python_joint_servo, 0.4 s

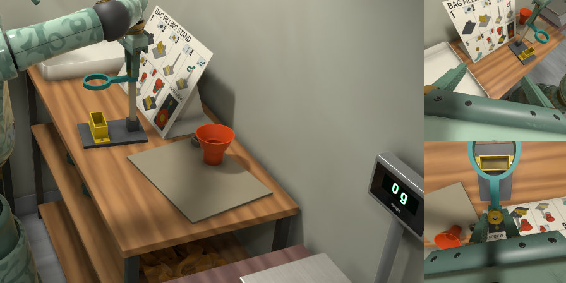R joints 111 -5 -107 72 134 -92 89, 492 73 206, 2 0 -100, -19 98 0, 29. L joints -49 52 83 125 146 -94 166, 309 448 308, 59 -50 -63, -67 -74 -4, 110. Torso joints 307. Camera 103 -1533 1003, 32 79 -52, 94 -33 8
right.servo_j([1.940, -0.080, -1.860, 1.251, 2.346, -1.614, 1.557])
right.gripper.move(0.029)
left.servo_j([-0.851, 0.902, 1.456, 2.174, 2.540, -1.634, 2.889])
left.gripper.move(0.110)
torso.move(0.307)

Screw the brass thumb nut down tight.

right.servo_j([2.053, -0.118, -2.020, 1.261, 2.456, -1.457, 2.324])
right.gripper.move(0.024)
